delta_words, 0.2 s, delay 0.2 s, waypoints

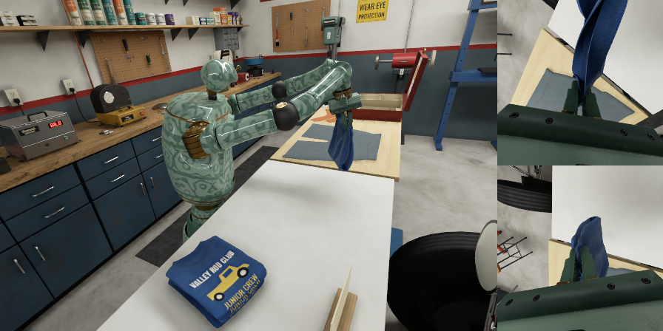R 371 349 966, 24 97 -2, -97 24 8, 7. L 383 347 1111, 25 97 -3, -97 25 8, 8. Base. Camera 631, -4 45 89, 100 8 0

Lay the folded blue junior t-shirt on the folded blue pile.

R left 2 up 1 tipaway 0 close 1 L left 2 up 1 away 1 tipaway 0 close 1 B495490487
